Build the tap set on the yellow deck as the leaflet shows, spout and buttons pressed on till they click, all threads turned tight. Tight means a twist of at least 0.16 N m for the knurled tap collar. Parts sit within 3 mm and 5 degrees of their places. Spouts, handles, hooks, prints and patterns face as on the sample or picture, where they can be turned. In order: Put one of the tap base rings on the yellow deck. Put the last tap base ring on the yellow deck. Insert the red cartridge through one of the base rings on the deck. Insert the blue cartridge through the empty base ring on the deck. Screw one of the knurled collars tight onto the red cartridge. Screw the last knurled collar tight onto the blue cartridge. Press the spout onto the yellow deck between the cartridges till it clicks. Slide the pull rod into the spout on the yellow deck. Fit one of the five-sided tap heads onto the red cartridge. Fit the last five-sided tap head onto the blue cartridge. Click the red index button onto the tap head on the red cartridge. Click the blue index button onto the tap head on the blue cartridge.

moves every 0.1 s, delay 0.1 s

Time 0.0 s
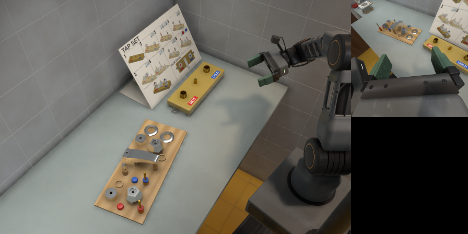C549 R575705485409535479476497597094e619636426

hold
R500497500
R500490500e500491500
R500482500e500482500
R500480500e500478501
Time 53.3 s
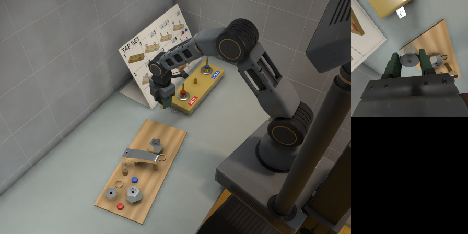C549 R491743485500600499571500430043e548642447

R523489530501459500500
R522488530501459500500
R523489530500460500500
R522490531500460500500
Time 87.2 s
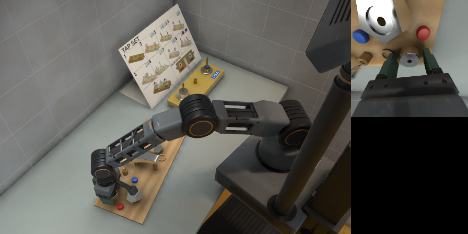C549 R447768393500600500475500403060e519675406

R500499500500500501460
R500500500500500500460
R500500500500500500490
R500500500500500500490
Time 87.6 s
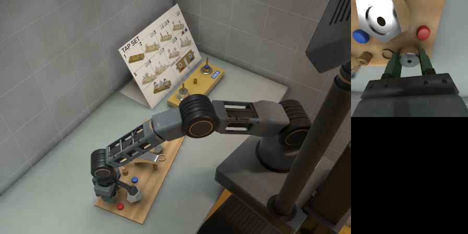C549 R446768393500600500475500403043e519675406

R500500500500500500490
hold
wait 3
R500492500
R500482501
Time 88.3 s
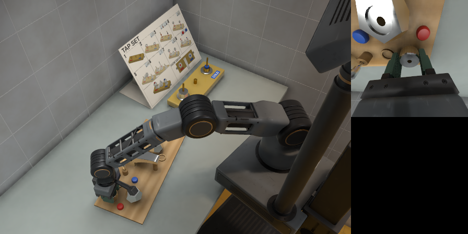C549 R446768393500600500475500403043e519675406

R502466504500499500500
R506456510500497500500
R516459527500491500500
R526469545500485500500
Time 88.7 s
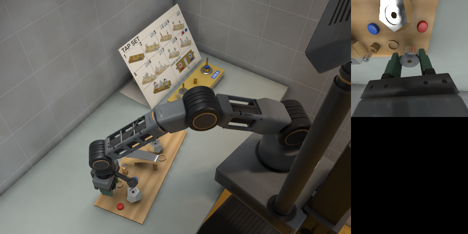C549 R447755395500600500477500403043e523666407

R531479555500482499500
R532485557500481499500
R533490557501480500500
R534492558501480500500
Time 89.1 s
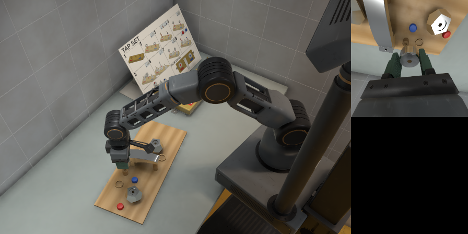C549 R459745416500600499502499400043e532649418

R534493558500480499500
R533493559500480499500
R533493559501480500500
R533493558501480500500
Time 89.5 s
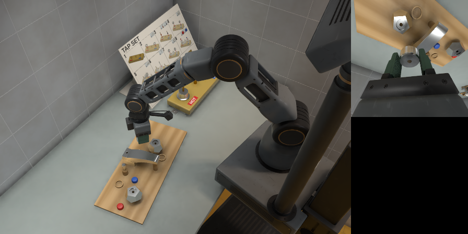C549 R474741441500600499531499405043e542640429

R533493558500480500500
R533493559500480500500
R533493559501480500500
R533493559501480499500
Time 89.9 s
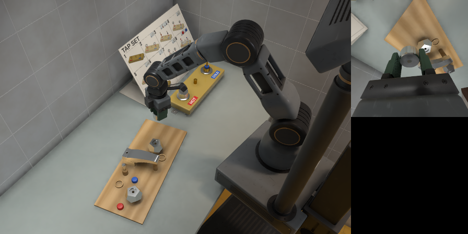C549 R488738466499600499558500419043e551636438

R533493559501480499500
R533493559501480500500
R533492559500480500500
R533493559500480500500
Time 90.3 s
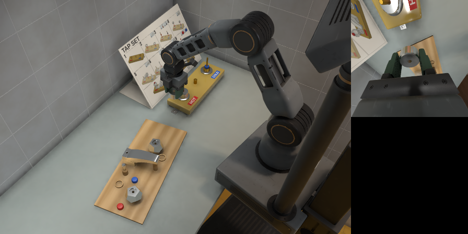C549 R503735491499600500579501439043e558635448

R533493559501480500500
R533493559501480500500
R533493559501480499500
R533494559501481499500
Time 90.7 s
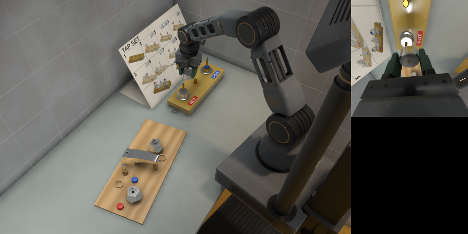C549 R518732516499600500594501465043e563638458

R533497559500480500500
R533500558500480500500
R530507553501483500500
R525514544501486500500
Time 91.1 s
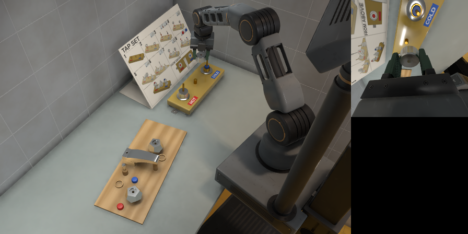C549 R532730541499600499600501495043e568646471

R515517528501491500500
R506515513501496500500
R501509503
R500503500500499500500
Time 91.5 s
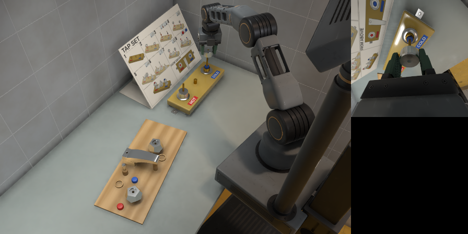C549 R540736554499600500600501509043e570656480

R500500500
hold
hold
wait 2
R500506500
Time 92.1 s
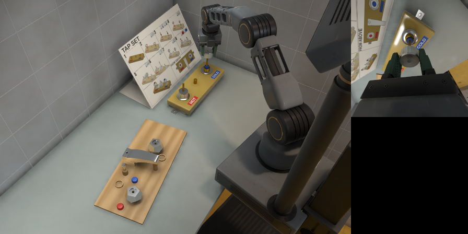C549 R540737554499600500600501510043e570656480

R500513500500501500500
R500518500
R500520500500500499500
R500518500
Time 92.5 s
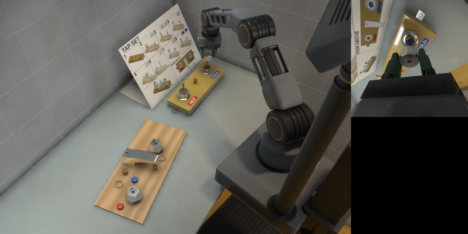C549 R540742554499600500600501509043e569658481

R500517500500500500500
R500520500
R500525500
R500522500
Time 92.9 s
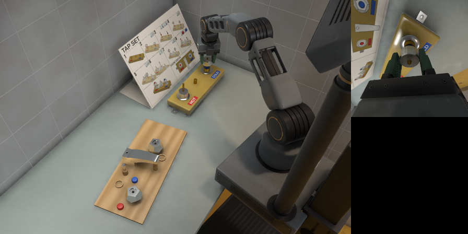C549 R540751554500600500600500509043e569662483

R500516500
R500508500
hold
hold
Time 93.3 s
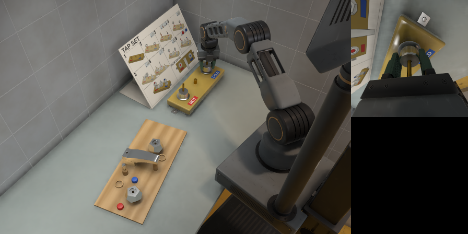C549 R540758554500600500600500509043e568666485

R500502500500507500500
R500502500500516500500
R500502500500529500500
R500502500500542500500
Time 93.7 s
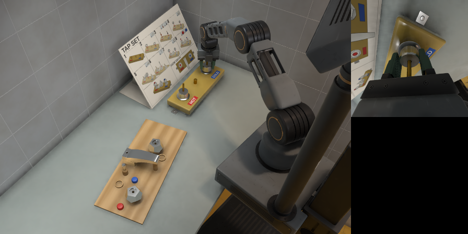C549 R540758554500600500600500498043e568666485

R500502500500552500500
R500502500500557500500
R500501500500558500500
R500501500500559500500
